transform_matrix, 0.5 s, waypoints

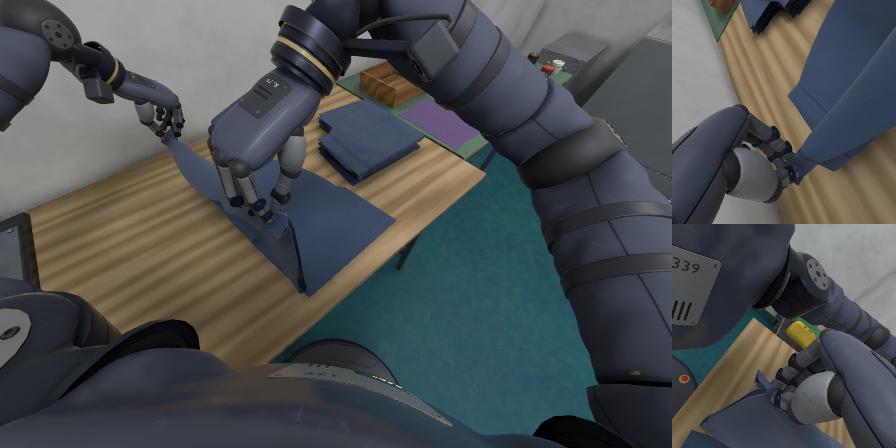R 266 125 270, -15 10 -98, -81 56 18, 0, tips 14 39 124, 21 52 126, 3 49 126, -13 47 122, -28 49 109. L 497 484 159, -3 32 -95, -80 56 22, 0, tips 18 -38 124, 22 -55 126, 6 -52 127, -12 -47 122, -28 -49 109. Base. Head 12 56. Camera 119 15 488, 55 12 -83, 21 -98 0
right matrix: -0.568 -0.810 -0.148 0.266 -0.823 0.559 0.099 0.125 0.002 0.178 -0.984 0.270; gripper: 0.000; thumb: 0.014 0.039 0.124; index: 0.021 0.052 0.126; middle: 0.003 0.049 0.126; ring: -0.013 0.047 0.122; little: -0.028 0.049 0.109
left matrix: -0.597 -0.801 -0.033 0.497 -0.766 0.558 0.318 0.484 -0.236 0.215 -0.948 0.159; gripper: 0.000; thumb: 0.018 -0.038 0.124; index: 0.022 -0.055 0.126; middle: 0.006 -0.052 0.127; ring: -0.012 -0.047 0.122; little: -0.028 -0.049 0.109
base: 0.000 0.000 0.000
head: 0.209 0.979

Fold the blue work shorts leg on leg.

right matrix: -0.569 -0.809 -0.150 0.262 -0.823 0.560 0.101 0.127 0.002 0.180 -0.984 0.274; thumb: 0.021 0.077 0.103; index: 0.019 0.030 0.115; middle: 0.005 0.037 0.119; little: -0.028 0.050 0.109
left matrix: -0.597 -0.801 -0.031 0.494 -0.767 0.560 0.314 0.486 -0.235 0.211 -0.949 0.161; thumb: 0.021 -0.075 0.104; index: 0.019 -0.033 0.115; middle: 0.005 -0.039 0.120; ring: -0.012 -0.048 0.122; little: -0.027 -0.050 0.109
